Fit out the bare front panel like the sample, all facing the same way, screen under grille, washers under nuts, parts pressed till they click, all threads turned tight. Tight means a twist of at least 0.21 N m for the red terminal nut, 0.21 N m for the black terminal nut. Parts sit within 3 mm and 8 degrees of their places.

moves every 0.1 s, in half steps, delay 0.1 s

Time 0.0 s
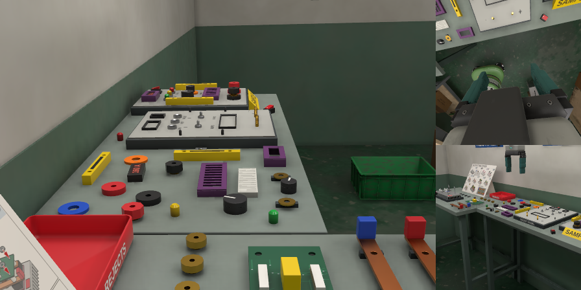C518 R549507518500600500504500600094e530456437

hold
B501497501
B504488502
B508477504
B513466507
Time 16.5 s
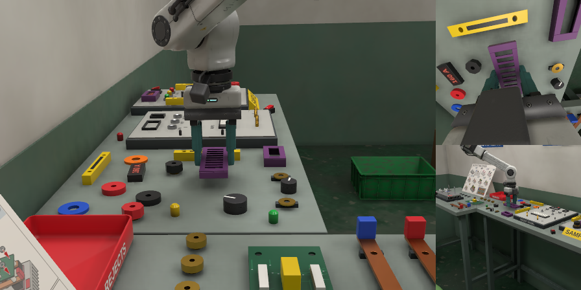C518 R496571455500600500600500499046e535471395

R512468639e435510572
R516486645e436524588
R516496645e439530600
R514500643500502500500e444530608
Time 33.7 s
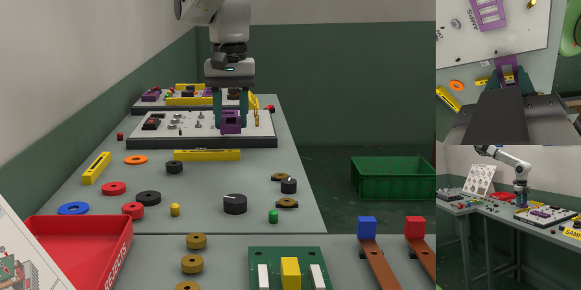C518 R493566489501600500600499496040e518474417

R378500584e450504611
R380502584500498502500e456500619
R386500578
R399500567
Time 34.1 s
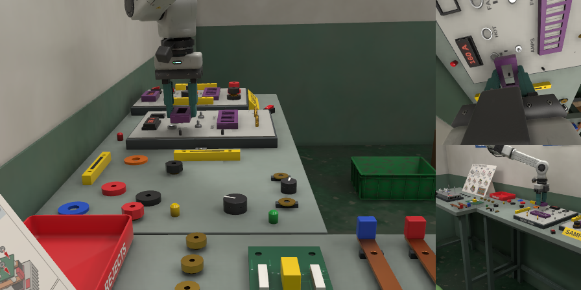C518 R471566505501600500600499497040e509475442

R431502543
R464504524
R483508507
R494510500
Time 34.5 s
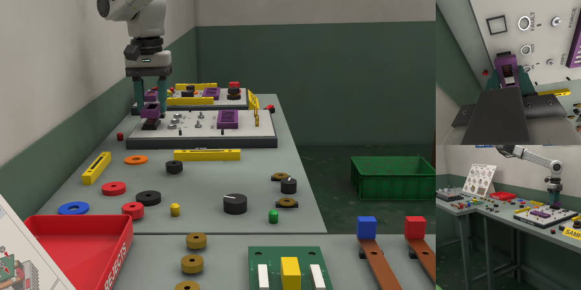C518 R458566513500600500600500497040e507476455

R500510498
hold
R500502500
hold
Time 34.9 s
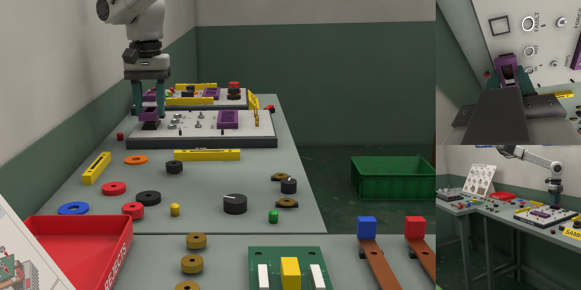C518 R458568513500600500600500497040e507477455

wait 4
R500498498
hold
hold
hold
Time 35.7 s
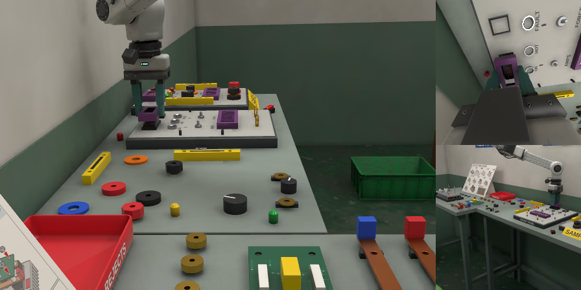C518 R458568513500600500600500497040e507477455

R500506500
R500512500502498500500
R502512502
R502512500
R500514500
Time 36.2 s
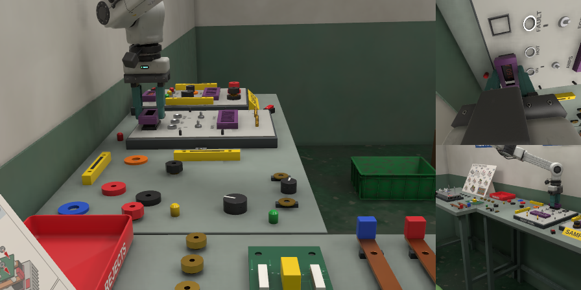C518 R458570513500600501600500498040e508478456

R500518500
R500514500
R500514498
R502518498
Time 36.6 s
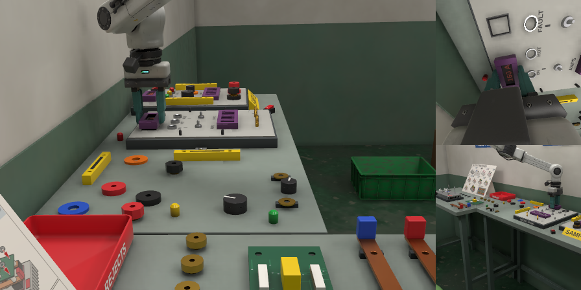C518 R458572513500600502600500497040e509479456

R502522498
R502526498
R504528498
R504528496
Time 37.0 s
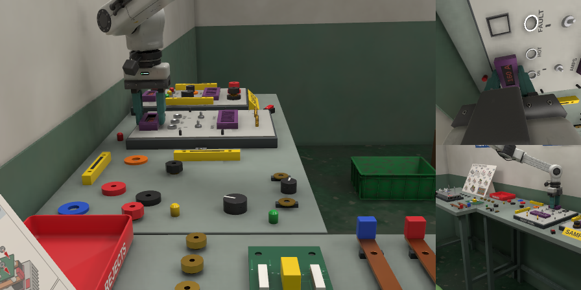C518 R458573513500600501600500498040e509480458

R504528498
R504532496
R504534496
R504536496
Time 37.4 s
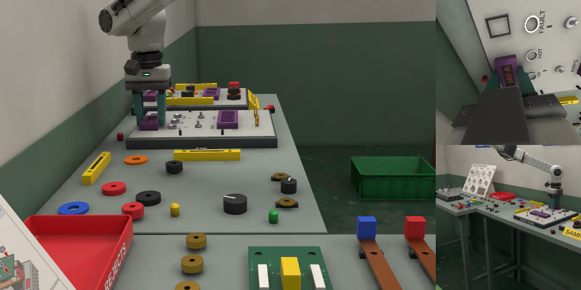C518 R458573513500600500600500497040e509480458

hold
hold
R502518496500500500509
R500504498500500500510e496494500
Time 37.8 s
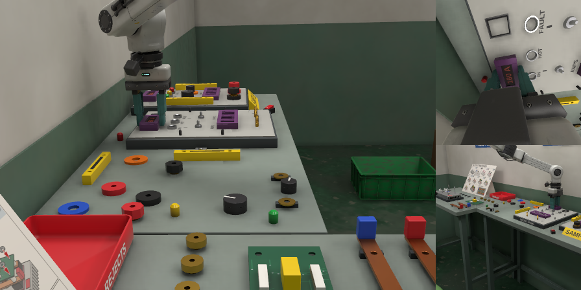C518 R458573513500600500600500497040e509480457

R500500498500500500507e496494500
hold
hold
R500496500
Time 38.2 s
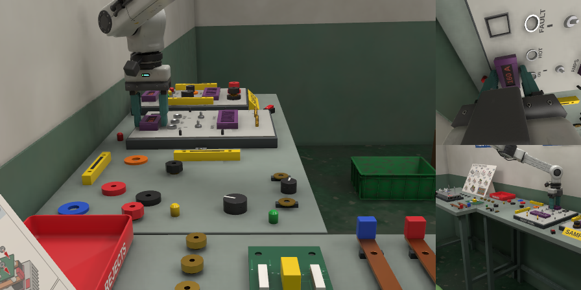C518 R458574513500600500600500497047e508480457

R500490500
R502478502
R510460507500496500500
R521452514500492500500
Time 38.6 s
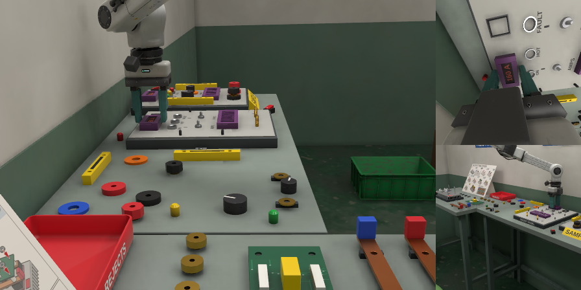C518 R459569513500600501600500499047e508477455

R550464534500482500500
R578482556500472500489e496492502
R599496571498464498500e499500518
R609500578498462498500e502508530
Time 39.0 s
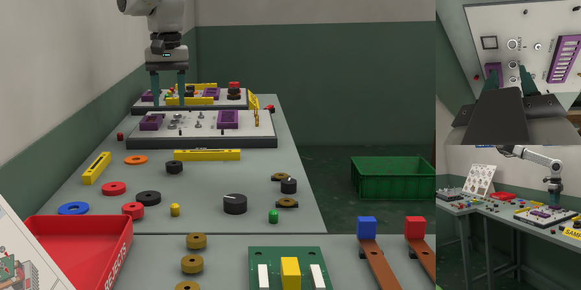C518 R477564526500600500598500521047e507475454

R613500582500460500500e505516538
R613500582500458500500e507514547
R613500580500458500500e508516555
R613500580500458498500e512518561
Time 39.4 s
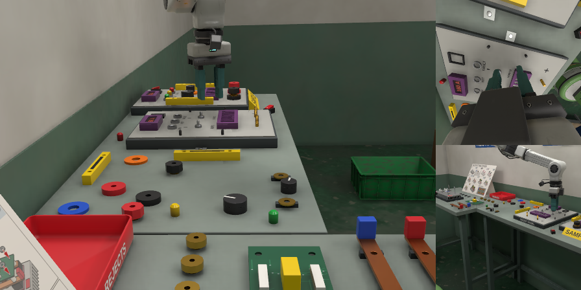C518 R497564542499600500589501545036e508478464

R613500580500458498500e517522567
R611504580500460500500e523524574
R605518574500462500500e529528574
R590530564500466500500
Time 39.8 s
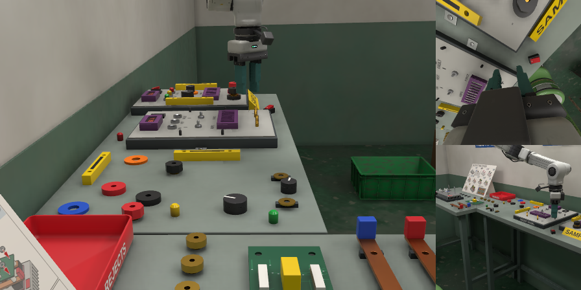C518 R523566560500600500570500572036e513483480

R561536542500478500500
R534534524502488500500
R513522509
R504510502
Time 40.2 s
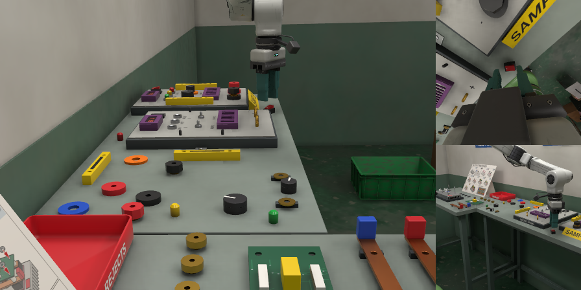C518 R530572565500600500564500577036e518488487

R498502500500500500500
hold
hold
R502510500
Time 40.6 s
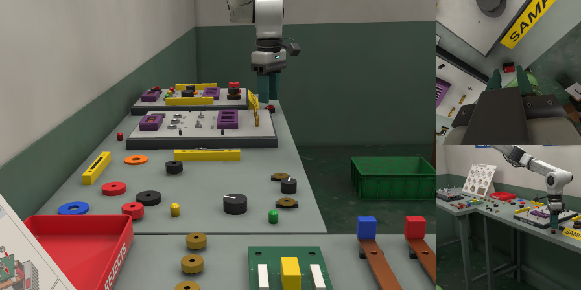C518 R530573565500600500564500577036e518489487

R502524500
R502528498
R500524498
R500518500
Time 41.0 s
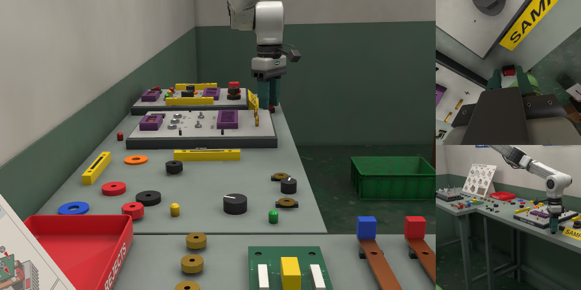C518 R530578565500600500564500577036e520491488

hold
R500502500500498500500
R500500500500498500464
hold
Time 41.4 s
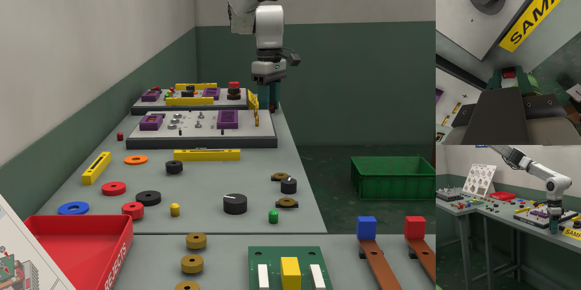C518 R530579565500600500563500578036e520492488

hold
hold
hold
hold
hold
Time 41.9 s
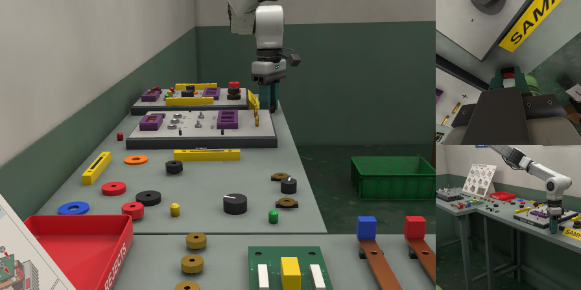C518 R530579565500600500563500578027e520492488

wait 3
R490490495500504500500
R475476488500510500500e481480487
R440454476500522500500e466464470
R406442461500534500500e457454453
